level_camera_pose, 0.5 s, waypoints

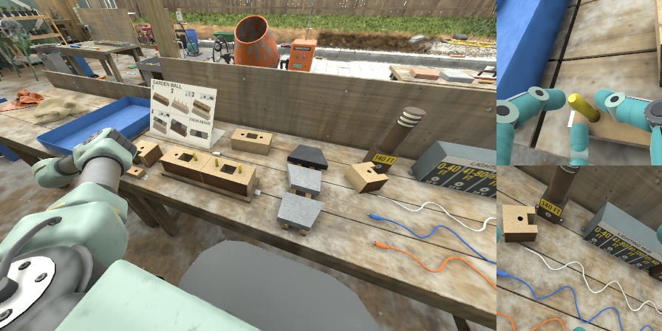R 562 182 219, 28 62 74, 94 0 -35, 142, tips 0 -82 147, 71 41 147, -71 41 147. L -647 507 556, -14 51 85, 99 0 16, 31, tips 0 24 146, 20 -11 146, -21 -12 146. Base. Head 21 44. Camera 1369, 0 70 71, 100 0 0
R641546305528562574594500465142t500500500i500500500m500500500 L338627389486551585599500516031t500500500i500500500m500500500 B500500500 E500500

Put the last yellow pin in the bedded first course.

R641546305527562574594499465142 L338627389486551585599500516024t500498501i496502499m504502499
